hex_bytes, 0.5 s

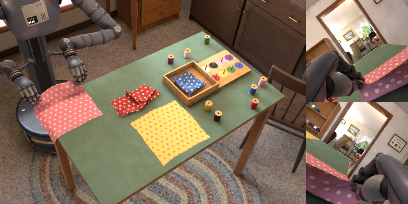R -492 1240 1077, 49 74 -46, 48 -67 -57, 0, tips 15 44 124, 22 51 126, 3 48 125, -13 47 122, -28 49 109. L -323 1241 1202, 28 75 -60, -37 66 65, 0, tips 15 -44 125, 22 -52 126, 5 -51 126, -13 -47 122, -28 -49 110. Base. Camera 1310, 3 75 66, 100 -4 0

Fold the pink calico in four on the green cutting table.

7D99C1889A9581983DFFF8008008008008008008008008008008008008008008007C164E87B55881B7C5FFF800800800800800800800800800800800800800800800800800800
